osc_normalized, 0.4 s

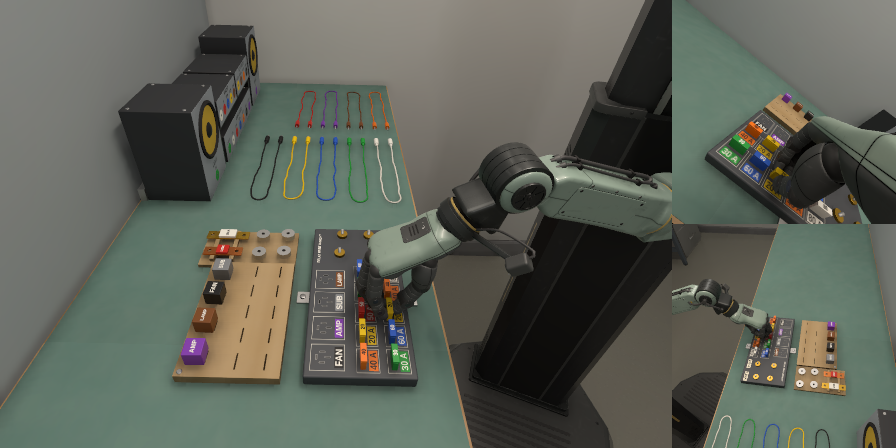R 296 -356 41, 3 -6 -100, 42 -90 6, 1, tips 20 46 148, 31 67 149, 10 66 149, -13 52 67. Base. Camera 693 -286 525, -72 -29 -63, -39 92 2

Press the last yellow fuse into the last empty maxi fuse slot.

[-0.002, 0.002, 0.088, 0.000, 0.000, 0.000, 1.00, -0.017, -0.190, 0.081, 0.019, 0.091, 0.031, 0.018, 0.093, 0.043, 0.000, 0.000, 0.000, 0.000, 0.000, 0.000]
